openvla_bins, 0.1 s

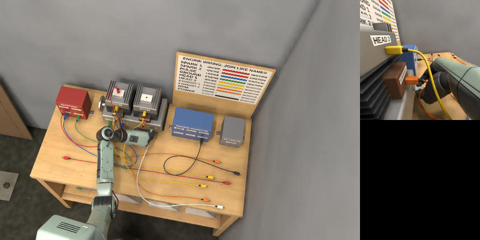R -155 60 1844, 38 -16 91, 88 36 -30, 0, tips 13 46 147, 22 70 151, 8 54 76, -14 52 67. Base. Camera 1746, 6 -44 -90

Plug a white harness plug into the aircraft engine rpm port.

128 126 129 128 128 128 0 128 128 128 128 128 128 128 128 128 128 128 128 128 128 128
